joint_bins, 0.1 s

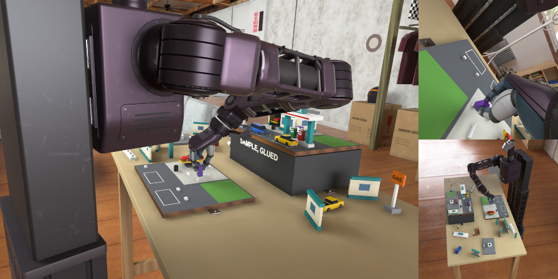R joints 84 11 -107 105 118 -53 -92, 296 111 903, 6 25 -97, -97 26 0, 3, tips 13 26 104, 13 47 106, 6 37 52, -8 36 47, -18 35 43. Torso joints 683. Base. Camera -191 -519 1187, 62 75 -25, 78 -63 3

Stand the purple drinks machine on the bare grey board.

128 129 127 129 127 130 130 0 128 128 128 128 128 128 128 128 128 128 128 128 128 128 128 128 128 128 128
